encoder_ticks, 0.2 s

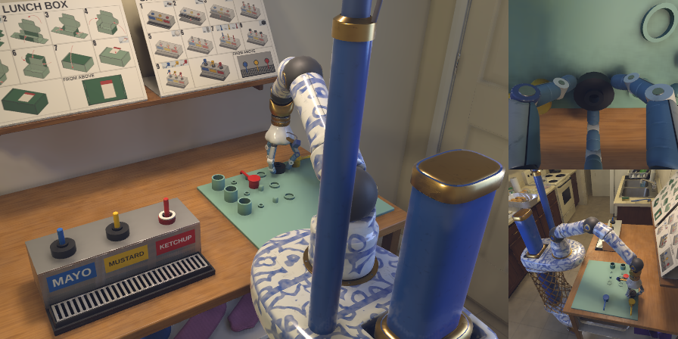R joints 18 59 -11 65 11 58 -88, 610 -231 28, 0 1 -100, 52 86 1, 50, tips 0 -32 146, 29 17 146, -29 17 146. Torso joints 578. Base. Camera -550 630 790, 73 -49 -47, -54 -84 2
2248,2715,1928,2783,2178,2705,1045,50,0,-32,146,29,17,146,-29,17,146,578,0,0,2048

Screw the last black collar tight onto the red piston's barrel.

2248,2715,1928,2783,2178,2705,1045,32,0,-22,144,18,10,143,-18,10,142,578,0,0,2048
